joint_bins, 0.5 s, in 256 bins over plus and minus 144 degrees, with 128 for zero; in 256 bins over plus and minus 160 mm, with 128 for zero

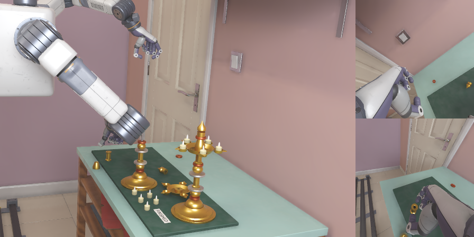R joints 48 13 -91 96 32 -42 61, 376 176 884, -28 33 -90, 76 65 0, 19, tips 17 23 106, 17 70 108, 6 43 74, -10 40 67, -21 39 60. L joints 131 50 -121 117 79 -64 69, 540 200 1233, 0 0 -100, -100 0 0, 24, tips 16 -20 107, 16 -74 107, 6 -43 74, -10 -40 66, -22 -40 59. Torso joints 824. Base. Camera -83 -1474 1440, 41 88 -24, 91 -40 8

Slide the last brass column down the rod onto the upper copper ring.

128 125 127 122 129 131 126 48 128 127 129 128 131 128 129 128 128 128 128 128 128 128 128 128 128 128 128 128 128 128 65 128 128 128 128 128 128 128 128 128 128 128 128 128 128 128 128 128 128 128
